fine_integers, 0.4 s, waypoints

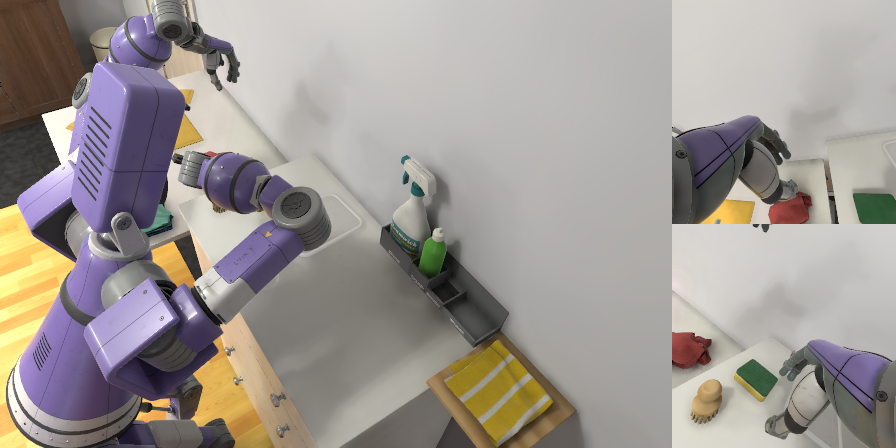R 408 159 1077, 11 16 -98, 98 14 14, 62, tips 15 8 124, 24 85 126, 7 86 126, -10 40 66. L 495 340 1270, 3 -8 -100, -94 -34 0, 32, tips 15 -23 124, 23 -70 126, 6 -70 125, -10 -40 66. Base. Camera 13 -694 1955, 43 52 -74, 78 -62 2
40849,15926,107708,-20284,-23565,-3034,6208,1498,827,12443,2415,8518,12588,663,8554,12559,-1011,4033,6597,49537,33980,127014,25297,-17689,1077,3205,1490,-2325,12422,2334,-7049,12551,611,-7011,12532,-986,-4022,6586,0,0,0

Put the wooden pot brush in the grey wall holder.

37896,25716,105658,-17397,-26851,-1673,6217,1464,770,12444,2410,8455,12588,658,8480,12563,-1016,4084,6551,49522,33981,127038,25289,-17695,1098,3207,1495,-2275,12408,2362,-7086,12553,599,-7015,12548,-985,-4007,6598,1,-3,0
